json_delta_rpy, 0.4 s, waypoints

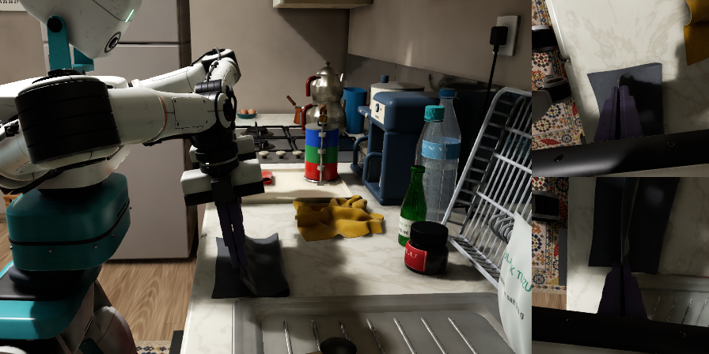R 384 -209 67, 17 1 -99, 99 1 17, 2. L 378 -7 65, 17 0 -98, 98 0 17, 2. Base. Camera 389 -973 446, 5 96 -29, 100 -5 0

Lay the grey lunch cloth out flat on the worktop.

{"right": {"position": {"x": -5.4, "y": -0.5, "z": -8.2}, "rotation": {"roll": -0.1, "pitch": -0.7, "yaw": 0.0}, "grip": 0.01}, "left": {"position": {"x": -5.6, "y": 1.5, "z": -6.5}, "rotation": {"roll": 0.1, "pitch": 0.0, "yaw": 0.0}, "grip": 0.04}, "base": {"forward": 0.0, "left": -0.1, "turn_left": 0.0}}
